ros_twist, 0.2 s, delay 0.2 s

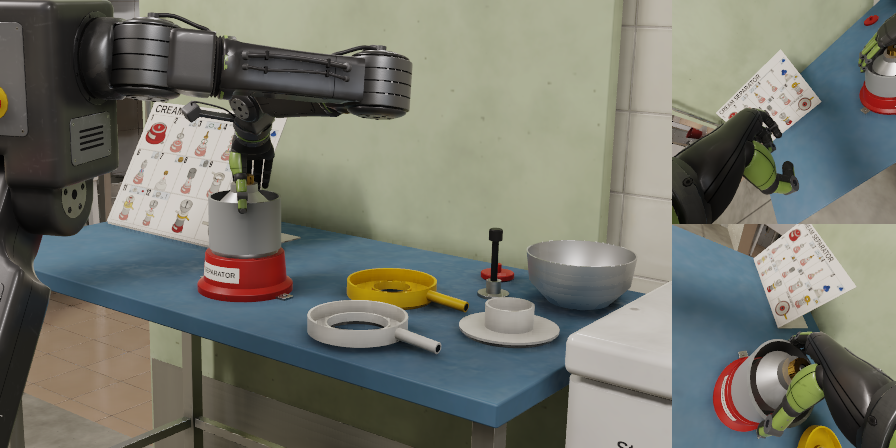R 449 -189 159, 0 2 -100, 92 39 1, 96, tips 16 -24 117, 21 114 119, 5 113 123, -12 110 120, -28 105 102. L 494 143 314, -1 0 -100, -87 49 1, 25, tips 16 -19 106, 17 -74 107, 7 -43 74, -10 -40 66, -21 -40 59. Base. Camera -1216 -840 524, 94 27 -22, 28 -96 1

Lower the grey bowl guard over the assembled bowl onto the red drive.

right_twist: {linear: {x: 0.000, y: 0.001, z: -0.005}, angular: {x: 0.00, y: 0.00, z: 0.00}}
right_gripper: {position: 0.096}
right_thumb: {thumb_x: 0.000, thumb_y: 0.000, thumb_z: 0.000}
right_index: {index_x: 0.000, index_y: 0.000, index_z: 0.000}
right_middle: {middle_x: 0.000, middle_y: 0.000, middle_z: 0.000}
right_ring: {ring_x: 0.000, ring_y: 0.000, ring_z: 0.000}
right_little: {little_x: 0.000, little_y: 0.000, little_z: 0.000}
left_twist: {linear: {x: 0.000, y: 0.000, z: 0.000}, angular: {x: 0.00, y: 0.00, z: 0.00}}
left_gripper: {position: 0.025}
left_thumb: {thumb_x: 0.000, thumb_y: 0.000, thumb_z: 0.000}
left_index: {index_x: 0.000, index_y: 0.000, index_z: 0.000}
left_middle: {middle_x: 0.000, middle_y: 0.000, middle_z: 0.000}
left_ring: {ring_x: 0.000, ring_y: 0.000, ring_z: 0.000}
left_little: {little_x: 0.000, little_y: 0.000, little_z: 0.000}
cmd_vel: {linear: {x: 0.000, y: 0.000}, angular: {z: 0.00}}
